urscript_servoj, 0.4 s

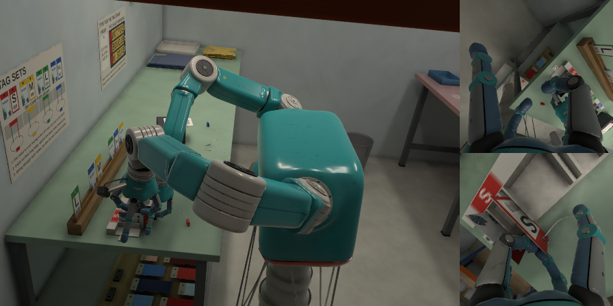R joints 122 19 -108 93 -74 55 91, 433 38 32, 19 2 -98, -98 -1 -19, 0, tips 0 -6 110, 76 0 121, 0 6 111, -76 0 122. L joints 126 79 -105 118 -65 66 56, 436 230 184, 17 -18 -97, 98 0 17, 24, tips 0 19 112, 90 0 114, 0 -18 111, -92 0 112. Torso joints 308. Base. Camera 224 1045 788, 0 -89 -46, -100 -4 8
servoj([2.1260, 0.3287, -1.8849, 1.6273, -1.2947, 0.9565, 1.5882]) # right
rq_move(255) # right
set_thumb([0.000, -0.006, 0.110]) # right
set_index([0.076, 0.000, 0.121]) # right
set_middle([0.000, 0.006, 0.111]) # right
set_ring([-0.076, 0.000, 0.122]) # right
servoj([2.1938, 1.3710, -1.8253, 2.0570, -1.1287, 1.1473, 0.9778]) # left
rq_move(206) # left
set_thumb([0.000, 0.019, 0.112]) # left
set_index([0.090, 0.000, 0.114]) # left
set_middle([0.000, -0.018, 0.111]) # left
set_ring([-0.092, 0.000, 0.112]) # left
set_torso([0.308])
set_base([0.000, 0.000, 0.0000])

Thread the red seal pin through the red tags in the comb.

servoj([2.1144, 0.3195, -1.8825, 1.6001, -1.2764, 0.9768, 1.5648]) # right
set_thumb([0.000, -0.001, 0.106]) # right
set_index([0.075, 0.000, 0.121]) # right
set_middle([0.000, -0.002, 0.105]) # right
servoj([2.2042, 1.3993, -1.8267, 2.0879, -1.1636, 1.1413, 0.9838]) # left
rq_move(207) # left
set_index([0.094, 0.000, 0.110]) # left
set_ring([-0.095, 0.000, 0.109]) # left
set_base([0.000, 0.000, 0.0004])
